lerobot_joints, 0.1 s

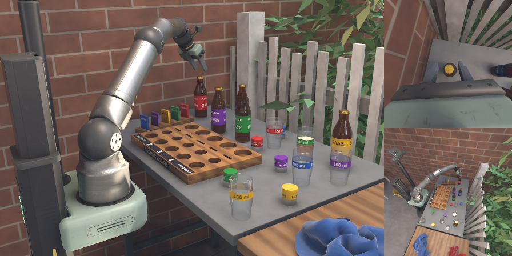R joints -35 49 19 45 -35 59 40, 656 486 228, 55 16 -82, 26 -97 -1, 49. Torso joints 413. Base. Camera -235 -1000 522, 47 83 -32, 86 -50 -3
{"j1.pos": -34.9, "j2.pos": 48.6, "j3.pos": 19.2, "j4.pos": 45.3, "j5.pos": -35.4, "j6.pos": 59.1, "j7.pos": 39.7, "grip.pos": 44, "t1.pos": 413.2, "forward.pos": 0.0, "left.pos": 0.0, "turn_left.pos": 0.0}

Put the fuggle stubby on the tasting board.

{"j1.pos": -35.1, "j2.pos": 49.2, "j3.pos": 18.7, "j4.pos": 46.0, "j5.pos": -35.7, "j6.pos": 58.3, "j7.pos": 40.1, "grip.pos": 44, "t1.pos": 413.2, "forward.pos": 0.0, "left.pos": 0.0, "turn_left.pos": 0.0}
